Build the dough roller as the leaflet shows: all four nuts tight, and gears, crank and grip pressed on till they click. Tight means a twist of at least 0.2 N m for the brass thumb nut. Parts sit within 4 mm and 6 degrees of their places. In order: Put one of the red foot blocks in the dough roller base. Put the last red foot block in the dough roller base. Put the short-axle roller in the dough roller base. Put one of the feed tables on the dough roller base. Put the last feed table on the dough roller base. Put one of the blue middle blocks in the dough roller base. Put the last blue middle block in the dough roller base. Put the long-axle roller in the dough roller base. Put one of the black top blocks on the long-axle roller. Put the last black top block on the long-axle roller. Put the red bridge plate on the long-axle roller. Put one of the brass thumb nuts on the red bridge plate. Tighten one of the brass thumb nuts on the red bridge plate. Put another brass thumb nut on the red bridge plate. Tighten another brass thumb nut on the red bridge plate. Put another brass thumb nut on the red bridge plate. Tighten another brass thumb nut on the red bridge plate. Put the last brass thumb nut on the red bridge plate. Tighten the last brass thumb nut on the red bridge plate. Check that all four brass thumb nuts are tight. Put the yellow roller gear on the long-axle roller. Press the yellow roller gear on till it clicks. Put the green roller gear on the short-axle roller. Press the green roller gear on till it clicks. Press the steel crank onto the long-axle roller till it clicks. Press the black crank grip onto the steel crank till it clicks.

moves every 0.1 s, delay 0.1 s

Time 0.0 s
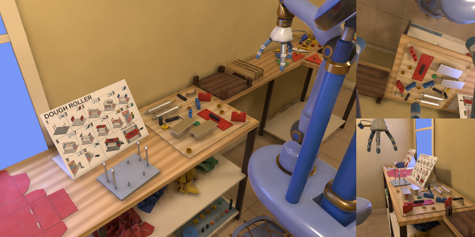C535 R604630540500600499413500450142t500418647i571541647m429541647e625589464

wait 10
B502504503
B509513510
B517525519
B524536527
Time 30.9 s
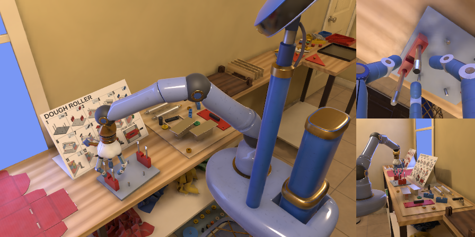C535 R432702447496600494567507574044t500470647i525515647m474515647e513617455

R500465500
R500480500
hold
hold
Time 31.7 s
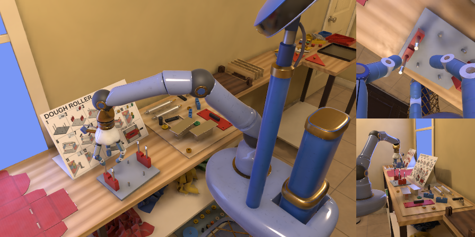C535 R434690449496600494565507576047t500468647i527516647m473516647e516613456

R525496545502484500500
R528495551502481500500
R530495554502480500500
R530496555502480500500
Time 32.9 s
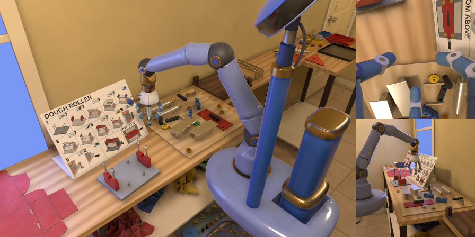C535 R465691518498600497488503599063t500460647i534520647m466520647e534601482

R515518558502483500500
R514519557501483500500
R514520556501483500500
R514521557502483500500
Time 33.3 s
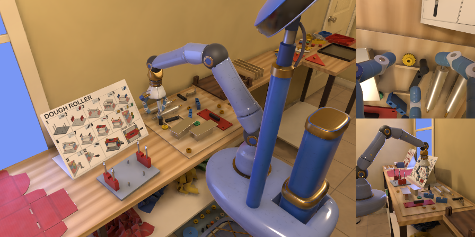C535 R471699543499600498463502593063t500460647i534520647m466519647e532607494

R513520557502484500500
R512518553502485500500
R511517548502486500500
R509513536501489500500
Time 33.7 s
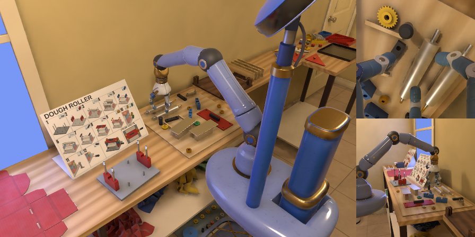C535 R477708566500600499442501582063t500460647i534520647m466520647e530617509

R506509524501493500500
R502504512501496500500
hold
hold
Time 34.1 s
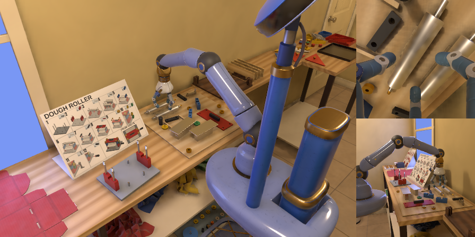C535 R479711576500600499435501576063t500460647i534520647m465520647e529624517

hold
hold
R501508500
R501516500
R500520500
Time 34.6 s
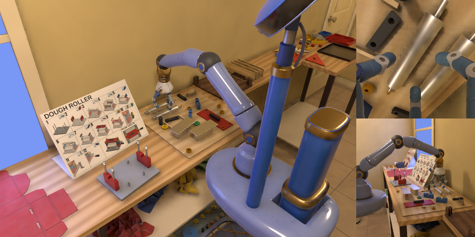C535 R479712575500600500435500576063t500460647i534520647m465520647e529624517

R500519499501500500500
R500516499
R500513500
R501507500
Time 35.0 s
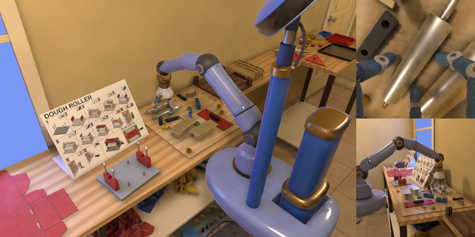C535 R479720575500600500435500576063t500460647i534520647m465520647e528626518

hold
R500499500
Rt500503500i497499500m503499500
Rt500509500i492496500m507496500
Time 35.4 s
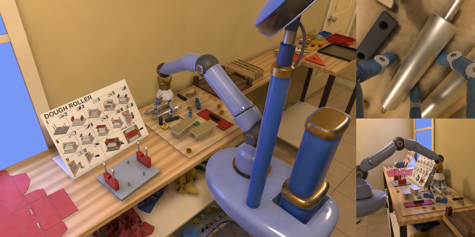C535 R479722575500600501435500576063t500460647i534520647m465520647e528627518

Rt500513500i489494500m511494500
Rt500506500i496497500m505497500
Rt500508498i490494497m510494497
Rt500509496i488493495m511493495
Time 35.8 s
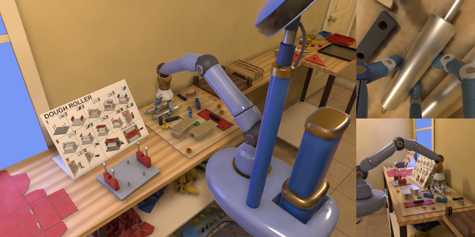C535 R479722575500600501435500576045t500470647i526516647m474516647e528627518

R500499500i490493496
R501491500t500511496i491492496m509492496
R501483499t500511496i493491496m507491497
R500478499t500512496i491491495m508492496
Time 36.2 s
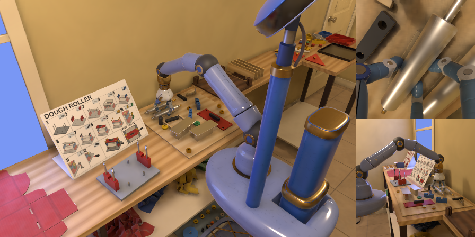C535 R479721575500600500435500576035t500472646i519515645m481514644e528627518

R500479500t500513496i491491496m509492496
R500486501t500514495i491491495m509491495
R501494500
Rt500516494i492490495m508491495
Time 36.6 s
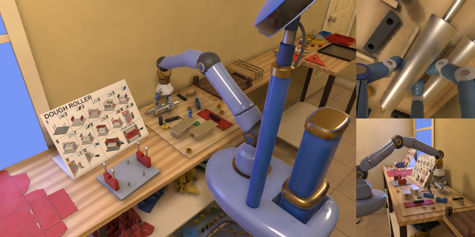C535 R479713575500600501435499576029t500471646i515513644m485513643e529624516

Rt500517494i491490495m509491495
R500497499t500518493i491490494m509490494
R498487496i491489494m509490495
R496476490t500517493i493490495m506491495
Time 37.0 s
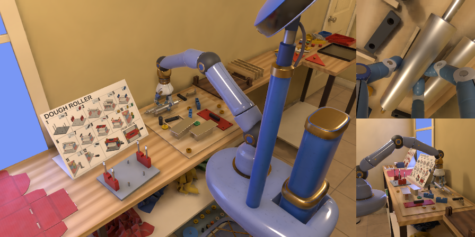C535 R479713575500600501435500576026t500471647i512513643m488513642e529624516

R492470474500499500500t500515494i496492497m503492497
R487472458t500514495i498493498m501493498
R483476447500498499500t500513496i499493499m500494499
R482480443t500512496i500494499
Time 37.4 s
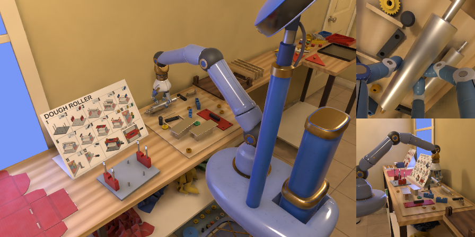C535 R475703565500600501434499575026t500471647i511513642m489513642e530616509

R481483441500499499500m500494499
R481484441500499499500t500511496i501494499m499495500
R480485440500498499500t500510496i502495499m498496500
R480486441500498499500t500509497i502495500m497496500
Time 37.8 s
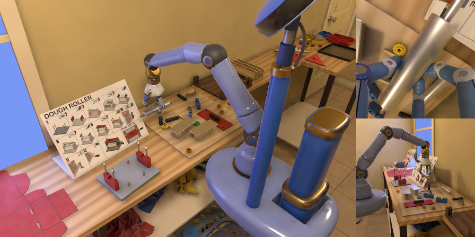C535 R468695540501600502433499574027t500471647i512513643m488513643e531607495

R481488441499498499500i503495500
R481490441499498499500
R481492441500499499500t500510496i501495499m499495499
R480494441500499499500t500511496i499494499m500494499
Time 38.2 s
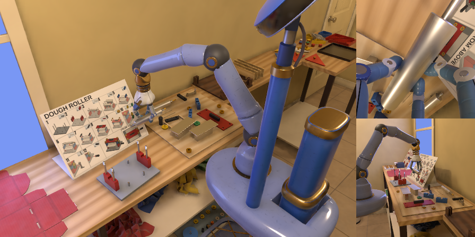C535 R460690515502600503430500572028t500471647i513513643m487514643e531603484

R480496440500498499500i498494498m501494499
R480497440t500512496i497493498m502493498
R481498440500498499500
R481499441i498494498
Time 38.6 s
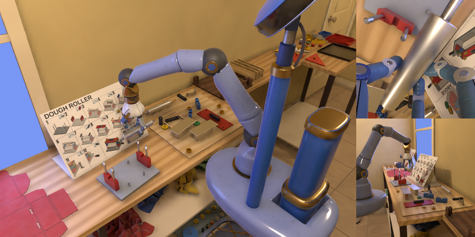C535 R452689489504600504429500570027t500471647i512513643m487513643e527604475

R482505446500498500500i499495499m501494499
R485513455
R491526471t500511496i500495499m500495499
R496535488t500510496
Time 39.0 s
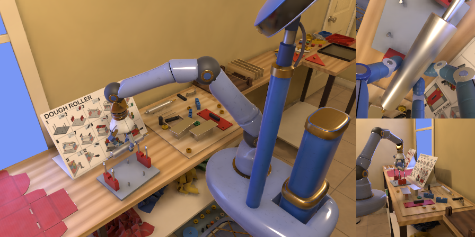C535 R444691466504600505427500569028t500471647i512513643m487513643e521608467

R500532498i501495499m499495499
R501523501t500509497e494506497
R501511501t500510497i500495499m500495499
Rt500511496i498494498m502494498
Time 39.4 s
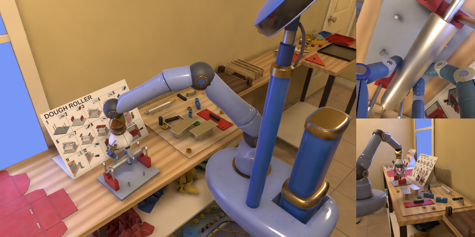C535 R443705463504600504427500569028t500471647i513513643m487513643e517612465

Rt500512496
hold
hold
R500499500499499500500
R500501500498499501500
